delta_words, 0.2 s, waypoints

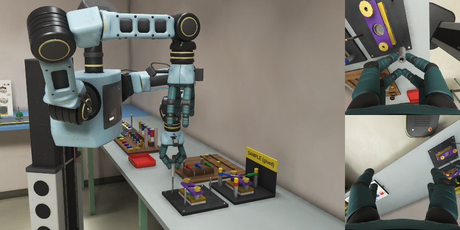R 24 185 892, 0 100 0, 16 0 99, 112, tips 19 -66 131, 19 66 131, -19 66 131, -19 -66 131. L 1 439 1259, 0 99 10, -99 1 -13, 9, tips 19 11 131, 19 -14 131, -19 -7 129, -19 5 128. Base. Camera 566, 0 20 98, 100 -1 0

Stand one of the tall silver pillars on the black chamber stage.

R right 0 tipaway 0 L left 1 down 8 tipright 1 close 9t500489495i500517492m500508496r500491496 B500500500
